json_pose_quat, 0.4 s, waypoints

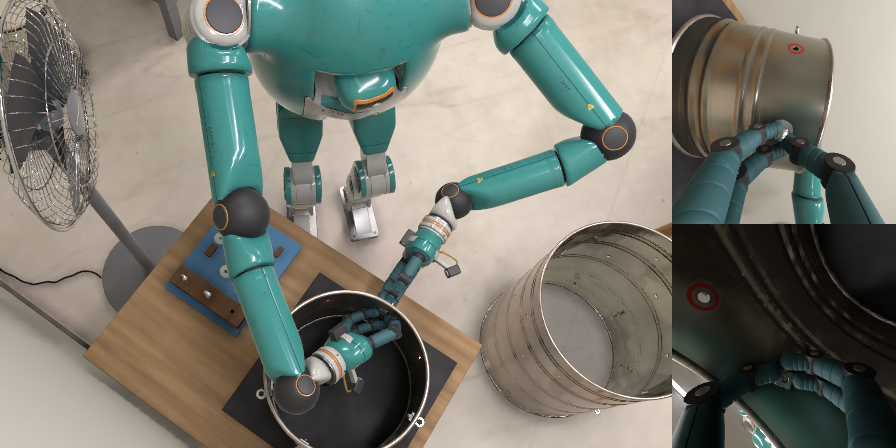R 553 -4 129, -50 75 -43, -33 -62 -71, 5, tips 0 -11 129, 12 5 129, -12 16 131. L 524 3 140, 74 -67 -1, 9 9 99, 0, tips 0 2 143, 12 -8 146, -12 -1 144. Base. Camera 782 -178 1253, -35 9 -93, 15 99 4
{"right": {"position": [0.553, -0.004, 0.129], "rotation": [0.433, -0.844, 0.037, 0.314], "gripper": 0.005, "thumb": [0.000, -0.011, 0.129], "index": [0.012, 0.005, 0.129], "middle": [-0.012, 0.016, 0.131]}, "left": {"position": [0.524, 0.003, 0.140], "rotation": [0.662, 0.629, 0.327, 0.243], "gripper": 0.000, "thumb": [0.000, 0.002, 0.143], "index": [0.012, -0.008, 0.146], "middle": [-0.012, -0.001, 0.144]}, "base": [0.000, 0.000, 0.000]}

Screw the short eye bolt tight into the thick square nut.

{"right": {"position": [0.552, -0.003, 0.130], "gripper": 0.000, "thumb": [0.000, -0.008, 0.127], "index": [0.012, 0.006, 0.129], "middle": [-0.012, 0.006, 0.127]}, "left": {"position": [0.524, 0.002, 0.136], "rotation": [0.505, 0.707, 0.037, 0.493], "thumb": [0.000, -0.019, 0.130], "index": [0.012, 0.012, 0.136], "middle": [-0.012, 0.014, 0.135]}}
